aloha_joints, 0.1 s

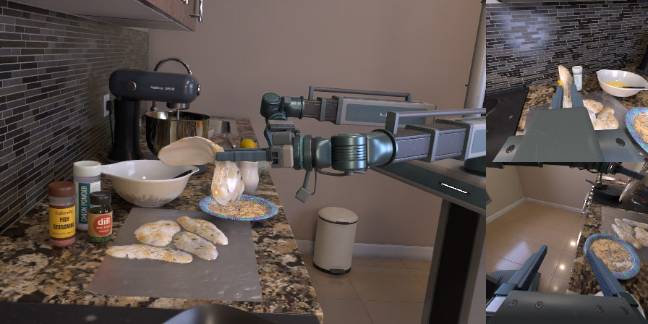R joints 19 32 38 61 -100 84, 522 -112 137, 10 87 -48, 99 -12 0, 80. L joints 17 121 121 80 -51 -84, 862 228 217, 83 -55 -14, -55 -83 0, 14. Torso joints 672. Camera 1193 1078 419, -39 -89 -23, -92 38 7
[0.298, 0.121, 0.121, 1.394, -0.892, -1.458, 0.18, 0.325, 0.032, 0.038, 1.066, -1.754, 1.473, 1.00, 0.672]

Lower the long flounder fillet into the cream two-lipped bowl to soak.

[0.243, 0.115, 0.115, 1.439, -0.882, -1.486, 0.15, 0.325, 0.032, 0.038, 1.066, -1.754, 1.473, 1.00, 0.672]
